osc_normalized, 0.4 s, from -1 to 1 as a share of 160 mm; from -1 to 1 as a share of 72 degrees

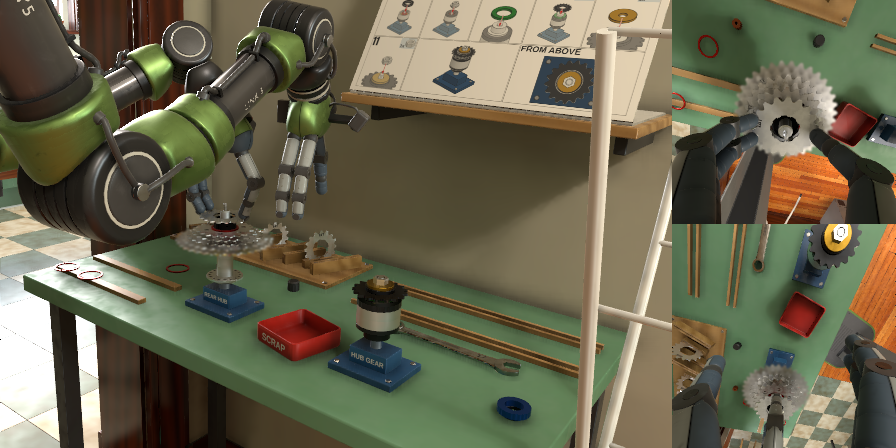R 584 12 200, 0 0 -100, -79 -61 0, 126, tips 0 -75 146, 12 74 147, -12 74 147. L 520 142 161, -1 0 -100, 46 -89 -1, 56, tips 0 37 145, 12 -36 147, -12 -36 147. Base. Camera 50 -757 435, 58 76 -28, 80 -60 5

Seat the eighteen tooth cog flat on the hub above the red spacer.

[0.000, 0.000, 0.000, 0.000, 0.000, 0.000, -1.00, 0.000, 0.000, 0.000, 0.000, 0.000, 0.000, 0.000, 0.000, 0.000, 0.004, 0.004, -0.017, 0.000, 0.000, 0.000, 0.35, 0.000, 0.000, 0.000, 0.000, 0.000, 0.000, 0.000, 0.000, 0.000, 0.000, 0.000, 0.000]
